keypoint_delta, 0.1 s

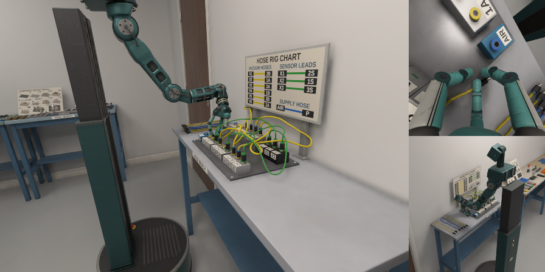R 41 324 1068, -35 90 -25, -65 -5 76, 16, tips 0 -17 152, 15 9 152, -13 7 151. Base. Camera 1230, -2 30 95, 100 6 0

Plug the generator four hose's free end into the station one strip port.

R498505510503500496497500503i500500500m497501501 B500500500
